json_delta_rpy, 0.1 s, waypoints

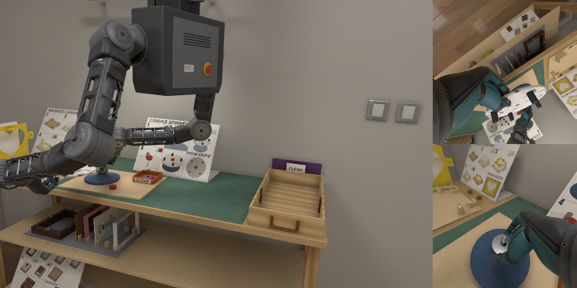R 440 19 64, 30 29 -91, 66 -75 -2, 31, tips 15 15 125, 15 77 125, 6 45 63, -10 43 56. L 343 295 128, 33 -93 15, -6 14 99, 0, tips 16 -39 124, 25 -53 126, 7 -54 125, -10 -43 55. Base. Camera -767 862 533, 55 -81 -23, -82 -57 5

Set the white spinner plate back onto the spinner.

{"right": {"position": {"x": -0.6, "y": -0.9, "z": 14.7}, "rotation": {"roll": -0.4, "pitch": 0.4, "yaw": -0.4}, "grip": 0.49, "thumb": {"thumb_x": 0.2, "thumb_y": -13.6, "thumb_z": 0.1}, "index": {"index_x": -0.1, "index_y": 13.7, "index_z": 0.0}, "middle": {"middle_x": 0.0, "middle_y": -1.0, "middle_z": 4.5}, "ring": {"ring_x": 0.0, "ring_y": -1.0, "ring_z": 3.5}}, "left": {"position": {"x": 0.0, "y": -0.5, "z": 0.4}, "rotation": {"roll": -0.2, "pitch": -0.1, "yaw": 0.0}, "thumb": {"thumb_x": 8.2, "thumb_y": -43.0, "thumb_z": -27.1}, "index": {"index_x": -7.4, "index_y": 21.5, "index_z": -11.0}, "middle": {"middle_x": -2.5, "middle_y": 18.4, "middle_z": -10.4}, "ring": {"ring_x": 0.0, "ring_y": 0.0, "ring_z": -0.1}}, "base": {"forward": 0.0, "left": 0.2, "turn_left": 0.0}}
